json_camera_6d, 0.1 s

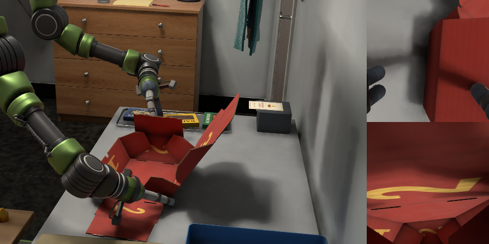R -126 192 1336, 8 30 95, -99 -12 12, 126, tips 0 -103 127, 12 102 129, -12 103 128. L -82 1 1589, 19 92 -35, -11 -34 -94, 94, tips 0 56 145, 12 -54 146, -12 -54 147. Camera 1486, 3 -92 -38
{"right": {"position": [-0.126, 0.192, 1.336], "rotation": [-0.153, 0.945, -0.288, -0.985, -0.122, 0.120], "gripper": 0.126, "thumb": [0.000, -0.103, 0.127], "index": [0.012, 0.102, 0.129], "middle": [-0.012, 0.103, 0.128]}, "left": {"position": [-0.082, 0.001, 1.589], "rotation": [0.975, -0.218, -0.042, -0.115, -0.335, -0.935], "gripper": 0.094, "thumb": [0.000, 0.056, 0.145], "index": [0.012, -0.054, 0.146], "middle": [-0.012, -0.054, 0.147]}}

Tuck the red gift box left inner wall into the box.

{"right": {"position": [-0.125, 0.189, 1.343], "rotation": [-0.154, 0.945, -0.288, -0.985, -0.124, 0.122], "gripper": 0.126, "thumb": [0.000, -0.102, 0.127], "index": [0.012, 0.102, 0.129], "middle": [-0.012, 0.103, 0.129]}, "left": {"position": [-0.088, 0.013, 1.572], "rotation": [0.979, -0.203, -0.010, -0.097, -0.428, -0.899], "gripper": 0.094, "thumb": [0.000, 0.057, 0.145], "index": [0.012, -0.055, 0.146], "middle": [-0.012, -0.055, 0.147]}}
